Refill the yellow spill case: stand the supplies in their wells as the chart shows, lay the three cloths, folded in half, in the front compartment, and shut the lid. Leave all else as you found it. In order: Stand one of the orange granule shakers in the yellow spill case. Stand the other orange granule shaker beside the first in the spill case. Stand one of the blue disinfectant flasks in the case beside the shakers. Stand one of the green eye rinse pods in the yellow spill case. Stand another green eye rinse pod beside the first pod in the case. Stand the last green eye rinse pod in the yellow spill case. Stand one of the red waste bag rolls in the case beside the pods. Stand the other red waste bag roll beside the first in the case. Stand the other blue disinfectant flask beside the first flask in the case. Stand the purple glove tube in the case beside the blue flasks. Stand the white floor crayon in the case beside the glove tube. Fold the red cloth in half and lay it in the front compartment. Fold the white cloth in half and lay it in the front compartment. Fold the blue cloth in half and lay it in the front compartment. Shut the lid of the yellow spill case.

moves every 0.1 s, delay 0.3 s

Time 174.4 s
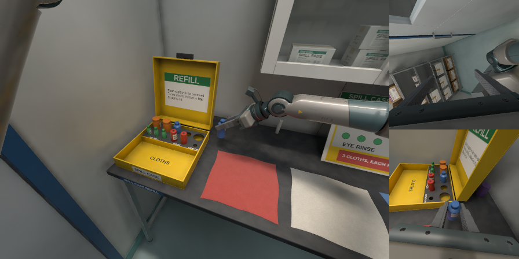C536 R525603393437564543556500583035e634551311 L426467223478573436537567564128e446488311 E498536

R453495516
R452498520e458496531
R452499521e456496530
R453501522
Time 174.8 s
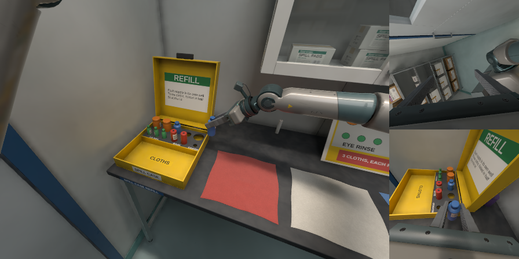C536 R512599394435564541553500585035e625549318 L426467223478573436537567564128e446488311 E498536

R455504521501500500500
R461509518
R468512515
R478516510
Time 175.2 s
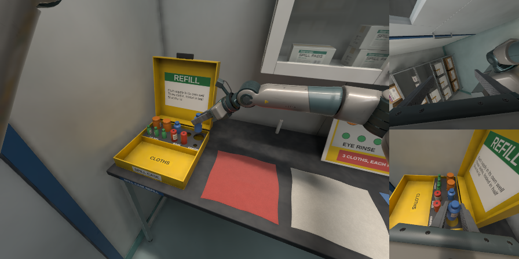C536 R499600400435564541553500585035e616548325 L426467223478573436537567564128e446488310 E498536

R487518506
R493517502
R497514500
hold
